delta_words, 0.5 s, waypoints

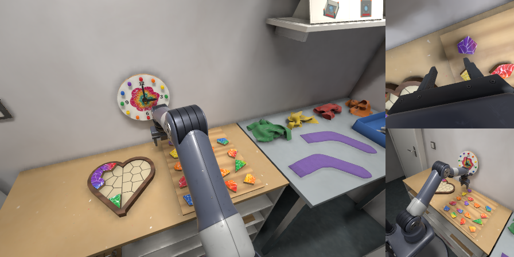R -155 640 678, -7 98 20, 95 1 30, 68. Base. Camera 709, 0 63 78, 100 0 0

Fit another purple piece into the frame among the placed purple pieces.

R right 44 down 10 away 36 cw 7 B500500500
